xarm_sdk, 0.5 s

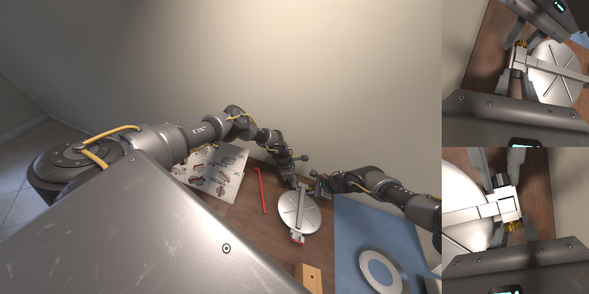R 617 -122 21, 7 28 -96, 96 23 14, 30. L 594 -48 49, 0 -64 -77, -95 -24 20, 25. Base. Camera 111 48 749, 49 38 -78, 62 -79 0
right.set_servo_cartesian([617.4, -122.0, 21.5, 171.7, -14.8, 105.9])
right.set_gripper_position(232)
left.set_servo_cartesian([593.8, -48.0, 49.4, 165.3, -37.2, -66.9])
left.set_gripper_position(190)
base.move(0.0, 0.0, 0.0)

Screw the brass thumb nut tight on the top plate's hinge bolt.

right.set_servo_cartesian([606.7, -124.8, 37.9, 171.7, -14.7, 105.9])
right.set_gripper_position(231)
left.set_servo_cartesian([592.9, -48.7, 50.0, 165.1, -37.3, -67.0])
left.set_gripper_position(0)
base.move(-0.1, 0.0, 0.0)
